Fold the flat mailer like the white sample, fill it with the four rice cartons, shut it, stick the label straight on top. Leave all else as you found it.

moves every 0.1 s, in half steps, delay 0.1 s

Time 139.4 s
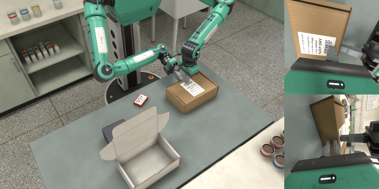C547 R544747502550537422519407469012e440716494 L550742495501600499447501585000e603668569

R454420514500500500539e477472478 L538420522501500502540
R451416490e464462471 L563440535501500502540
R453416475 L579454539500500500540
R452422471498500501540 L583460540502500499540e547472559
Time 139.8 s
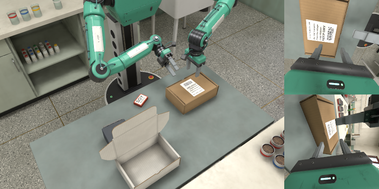C547 R534730503550537422519407468055e435710490 L560727500500600499447500585073e610661576

R442430465498500501540 L581462540502500499528
R432440462500500500534 L582460542
R424452456e406448484 L582460542
R424460454e399444491 L582460542
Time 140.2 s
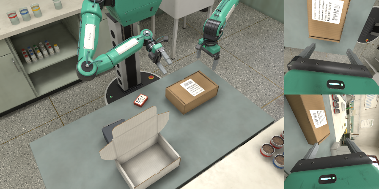C547 R522716494550538422520407468095e421701484 L578719509500600500447500585110e619656589

R421464453e393442499 L582462542
R426468455 L579466539500500500500
R455480474 L547478524
R485492492 L516492510
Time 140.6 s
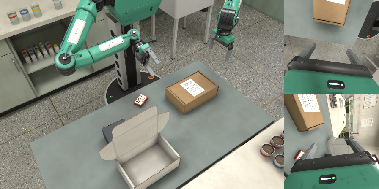C547 R506709484550537422520407468110e399689483 L594712517500600500447500585110e626652603

hold
R500500500
hold
hold
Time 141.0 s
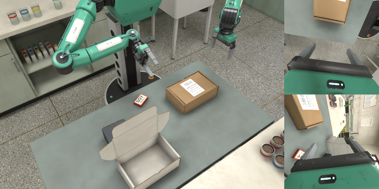C547 R506709484550537422520407468110e396688484 L595712517500600500447500585110e627652605

hold
hold
hold
hold
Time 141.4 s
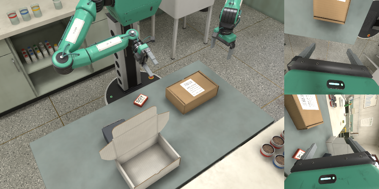C547 R505709484550537422520407468110e396688484 L595712517500600500447500585110e627652605

hold
hold
hold
hold
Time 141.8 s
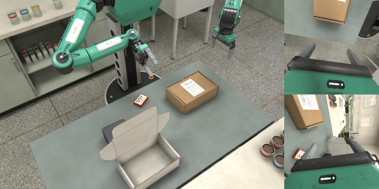C547 R505709484550537422520407468110e396688484 L595712517500600500447500585110e627652605

done
